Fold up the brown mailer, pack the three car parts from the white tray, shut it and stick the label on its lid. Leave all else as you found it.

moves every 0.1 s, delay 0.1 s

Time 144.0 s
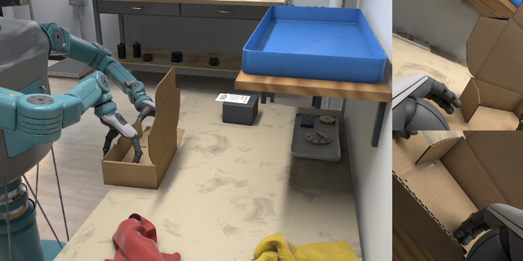C526 R443649514479596484595516475071t515504624i521590625m504589626e415592456 L462646556483534408402500518073t515498624i521410626m504410625e399612657

L510501466t500498500
L499501464
L491501466t501498500
L484501471
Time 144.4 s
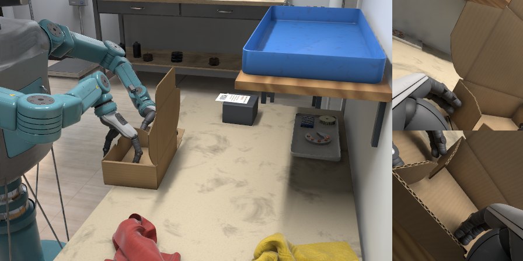C526 R443649514479596484595517475071t515504624i521589625m504589626e415591456 L465646542483534408402500518072t514497624i521410626m504410625e413610650

L484502481
L494502504t502500500
L505501526i501500499
L509501534t501502500
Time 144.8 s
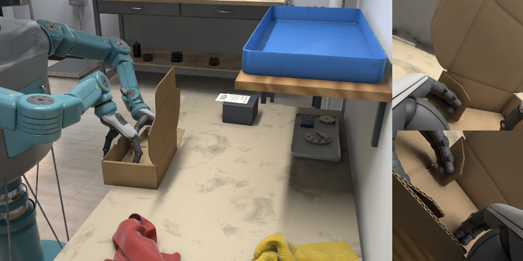C526 R443649514479597484595517475071t515504624i521589625m504589626e415591456 L461645539483534408402500518069t516494624i521411626m504410625e419606648

L509502531
L509502528500500500500t499502500
L509502529500501498500t499501500
L508499534500503494500i499500501
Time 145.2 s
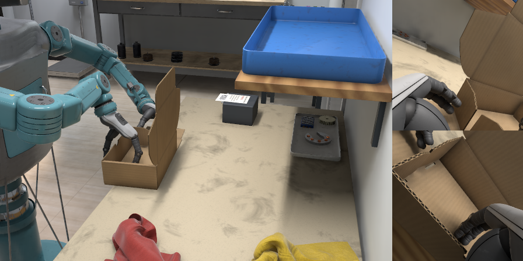C526 R443649514479597484595517475071t515504624i521589625m504589626e415591456 L464646552483535408402500519071t516496624i522410625m504410625e405613654

L507498539501504490500
L506496546501506485500
L505495551502509480500e475513499
Ri504507501 L504495548502509479500e483510498
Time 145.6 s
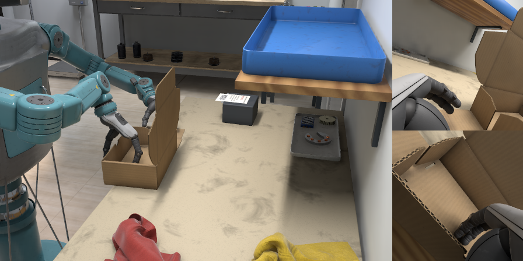C526 R443649514479597484595517475071t515504624i521589625m504589626e415591456 L465645570482540410405517526071t515496624i521410626m504410625e392621655

L503496538501507483500e491507498
L502498523500505490500
Ri505507499 L502499509500502496500
hold
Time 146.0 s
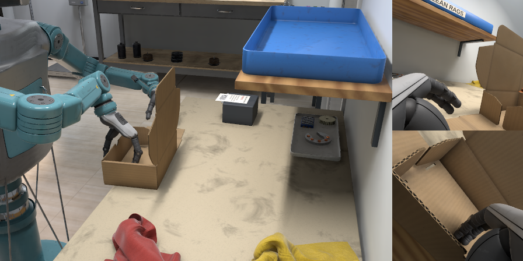C526 R443649514479597484596516475070t515504624i521589627m504589626e415592456 L465643584483545412413535535071t515496624i521410626m504410625e386624654

Ri505508499 L502501499
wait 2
Ri505507499
L502502499
Ri506507499
hold
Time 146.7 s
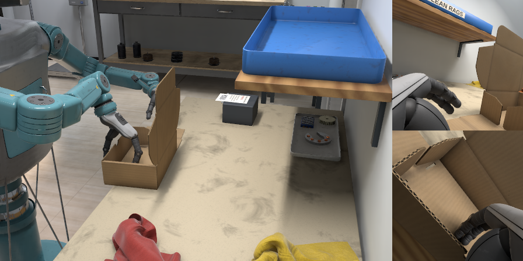C526 R443649514479597484596517475071t515504624i521590625m504589626e415592456 L466643583483545412413536535071t515496624i521410626m504410625e386624654

hold
R504500499
R509487498
R513468501502500504500
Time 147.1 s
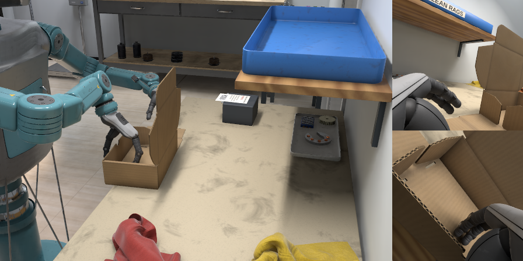C526 R444648514477596484595519476073t515504624i525594625m504589626e415591456 L466644583483545412413535535071t515496624i521410626m504410625e386624654

R513455506505501501500i497497500e503471501
R522466510516503497500i495494501e498482491
R533485513527506493500e492505480 L500502500500500499500
R532500513533508492500i498497500e488524475 L500505500499500497500
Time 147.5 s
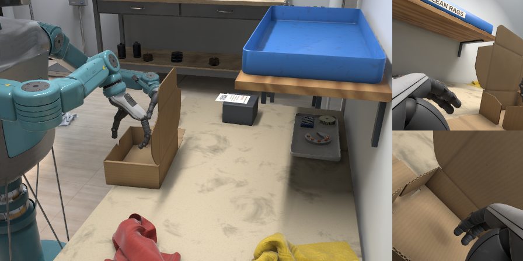C526 R452634518478598500595521476072t515504624i522592625m504589626e415583455 L466643584483545412413536535071t515496624i521410626m504410625e386624654

R524508516534508491500e485533476 L500507501498501495500
R515515519533507491500 L499511502497501492500
R508520520532506492500 L499514502496501490500
R504522520531506492500 L499516503495501489500
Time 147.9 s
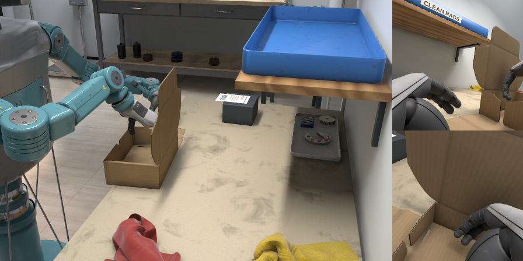C526 R462637527491588547595522476071t515504624i521590625m504589626e410595446 L466647584486544411417545535071t515496624i521410626m504410625e385628650

R503522521530507492500 L499515502495501489500
R502521519525506493500 L498512496495499492500
R502519515518504495500 L498509489496498494500
R502516509510502497500e491518504 L498505481497496497500
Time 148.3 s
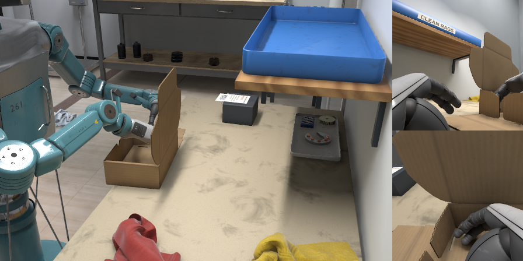C526 R464645536504564577595522477071t515504624i521590625m504589626e400615443 L466652583492538408424558531071t515496624i521410626m504410625e384636643

R501512506 L499500476498496501500
R500507503 L502489481503498510500
R499506502m500502500 L506481488508502517500e516472530
L512480487509503518500
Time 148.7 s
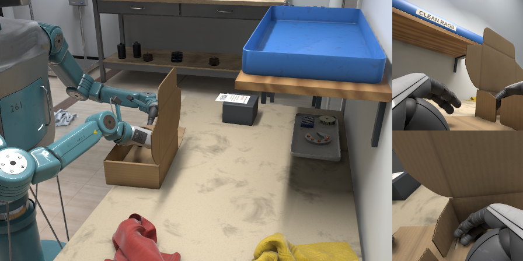C526 R464648538507559581595521477070t515504624i521590625m505588625e397620444 L466650575493539408419552529071t515496624i521410626m504410625e382638641

Rm499503500 L519485482507503516500
L525490476504503514500
Rm498504501 L527495472502504513500
L525497468501506513500
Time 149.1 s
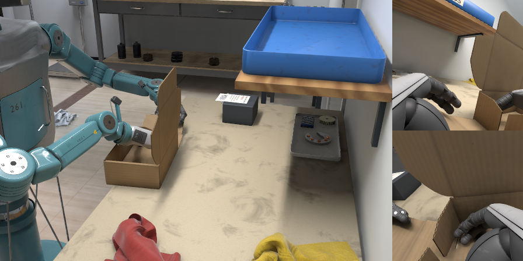C526 R464648539507559581595520477070t515504624i521590625m505588624e397620444 L474644567478543413412529537072t515497624i521410626m504410625e397627648

Rm497504501 L520498466500508513500t501499500
Rm497504501 L514498466499509512500
L509498466499510511500t502497500
Rt501500500 L503498467500510509500
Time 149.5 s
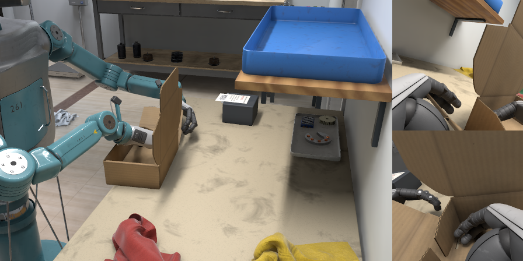C526 R464648539507559581595520477071t514504624i521590625m505589625e397620444 L481643553460537416413514548073t513498624i521410626m504410625e413627637

Rm497504501 L497498469500508510500t503496501
R499505500499500502500 L492496477500501517500
L489493486500494526500t503496501e498494509
Rt502501500m496505501 L494491494501490532500t504498501e499489515
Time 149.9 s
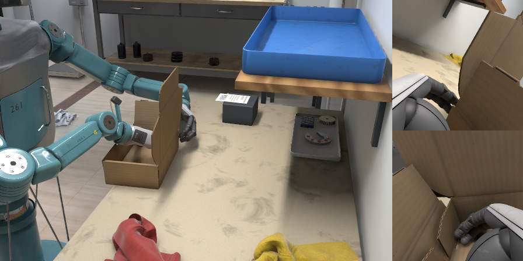C526 R464648538506559581595520478071t514503624i521590625m505589625e397620444 L479641542447526420416496554071t514496624i521410626m504410625e421627628

L500490496502490534500e503487512
R500505501i500499500 L502491496503488528500t503499500m500501500e502486514
Rt503501500 L499493495505485518500
L496497494506483505500
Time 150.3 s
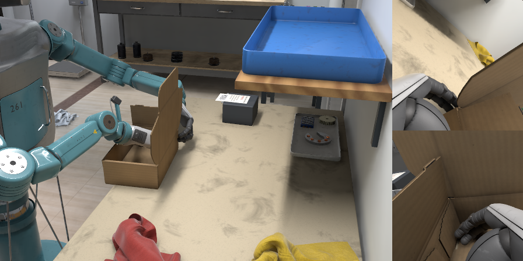C526 R464647538507559581595520478071t514503624i520590625m504589626e397620444 L478637540453507412418458540073t514497625i521410626m504409625e422621633

L494501492507482494500
Ri501499501 L492502492506484490500t503495500m500502500e500475520
Rt504501501 L494501495503490493500
Rm496505500 Lm500502501
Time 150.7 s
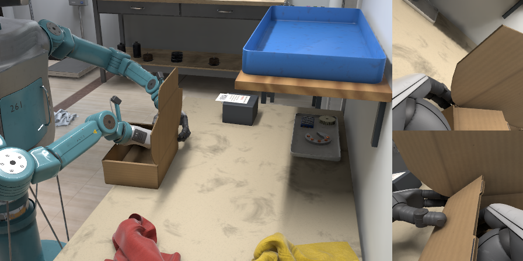C526 R464647538507559581595520478071t514504624i520590625m504589626e397620444 L477637538475517405409461517072t519497624i521410626m504409625e420613642

Lt497496501
Rt504501500i502499500m496506500 Lm500504501
Lt495496500m500504500
Lt495497500
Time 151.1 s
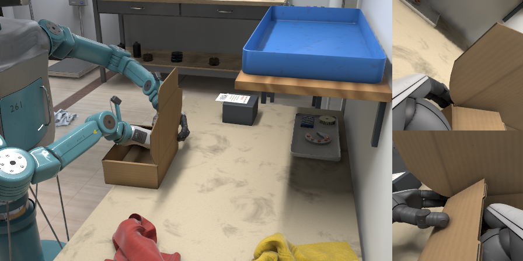C526 R464647538507559581595520478071t515504625i521589626m504590625e397620444 L477637537477517404409461515071t519496625i521410626m504409626e420611643

Lt494497500
Rm496505500 Lt494497500
Ri501500500 Lt493497499m500504499
R499501498499500502500
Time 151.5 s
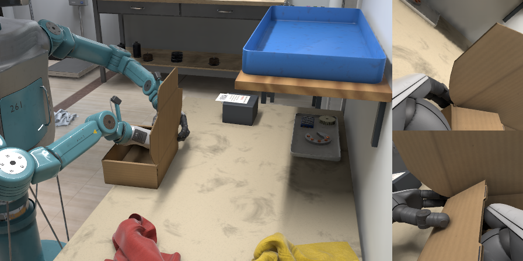C526 R464647538507559581595520478070t515504624i521589626m504590625e397620444 L477637537477517404409461515071t518496625i521410626m504409626e421611643

R499491488496500501500 Lt493497499
R498480476492501500500 L499503500t493497500
R494471464489500498500m501499500 Lt492496500
R489470461484499497500t499500500i499500500m503496500
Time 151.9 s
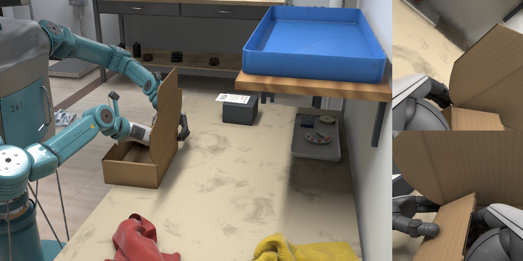C526 R464642531508564576595518476073t518504625i522589626m500595625e397616441 L477637537477517404409461515071t517496624i521410626m504411625e421611643

R487473467478501497500t498500500e504466481
R486477477472503496500t497499500m502497500e514465496
R485479486468505496500e524466512 Lt494497500
R483482499469506494500e529471527 L500504501501500498500
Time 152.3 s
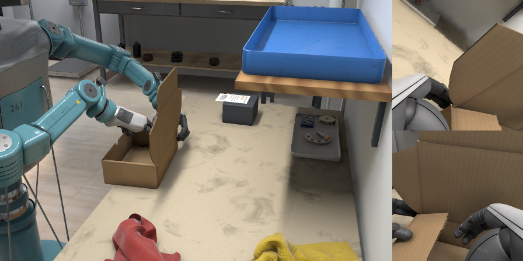C526 R459632518514585550595502470071t516504624i521590626m504590625e399603433 L477637537477517404409461515070t515496624i521410626m504411625e421611643

R481486517476505491500e530481538 L501505501500501495500
R480493531485503488500e526493544 L501507502500501494500
R484506535492502487500e519505542 L501507502500500494500
R492515530498501488500 L501506501
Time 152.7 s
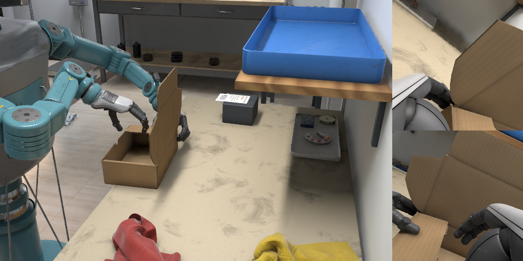C526 R451628524530593523591479466071t515503624i521590626m504590625e410595447 L477638537477517404407466516070t515496625i521410626m504412625e420612643

R501522520504501489500 L501504501501500497500m500499501
R505520510506500491500 Lm500498500
R503512504504500495500 Lt495498499m500498500
Rt500501500
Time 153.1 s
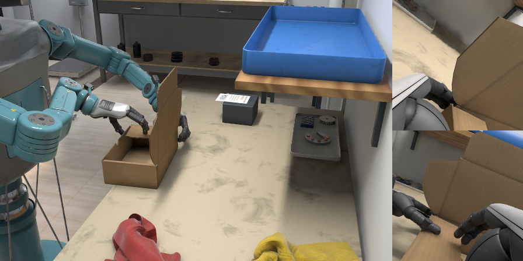C526 R452635532543586526587467463072t515503624i521589626m504590625e412602456 L477638538478518404406468515070t514496625i521410626m504411625e420613643

Lm500499500
Lt496498500
Rt501502500
R502503499501499504500 L501503501500502501500t497497500
R505510499504497515500e497497491 L501502502499505504500
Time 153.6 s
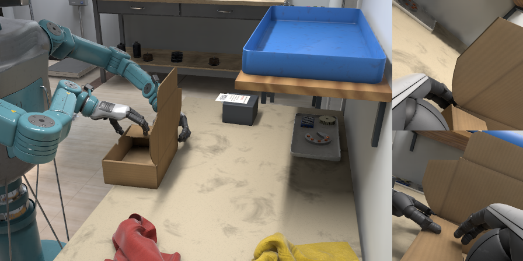C526 R452635532544586527587467463072t515503624i521589626m504590625e411603456 L477638538478518404406468515071t514496624i521410626m504410625e420613643

R507515499505496523500e497497489 L503502504497511507500
R507513501506494525500e498497491 L507501507493519510500
R506511503506494522500e499498494 L508501508489524509500t499500500
R505507503505497516500 L507503508487523500500t500500501
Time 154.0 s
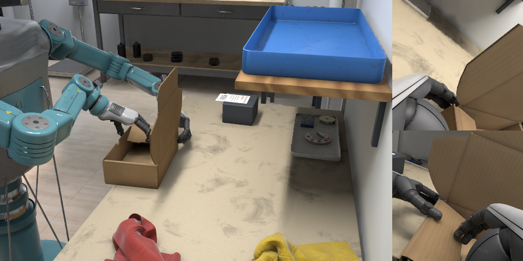C526 R453640532518593534594494467071t516504624i521590626m504590625e410602452 L478639539462510408414460531069t513494624i521410626m504410625e420619638

R503505504503499511500t500501500 L502505506488517489500
R501504506502499509500 L496507503491508477500t502501500
R500504507503499510500t499501500 L492508501495499473500t503501500
R501505508504500511500 L492506499498492479500m500501500
